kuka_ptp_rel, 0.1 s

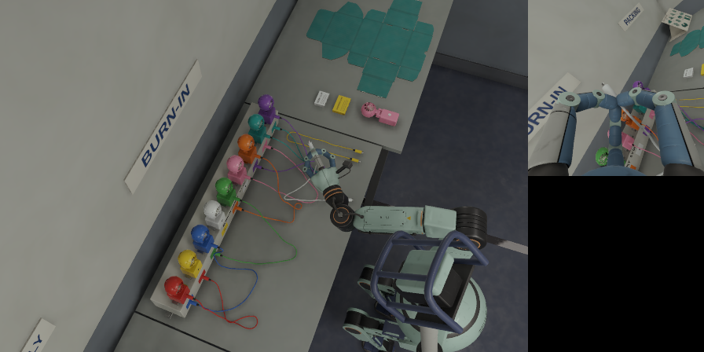R joints -11 -21 116 -105 61 -82, 473 -137 403, 68 -73 3, -16 -19 -97, 1, tips 0 -6 130, 9 4 133, -9 4 133. Torso joints 53. Base. Camera 211 709 1868, 22 -42 -88, -92 -40 -4

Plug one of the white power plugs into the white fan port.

PTP_REL {A1 -1.53, A2 0.77, A3 0.18, A4 1.44, A5 -1.02, A6 -2.19}
GRIP(0.0)
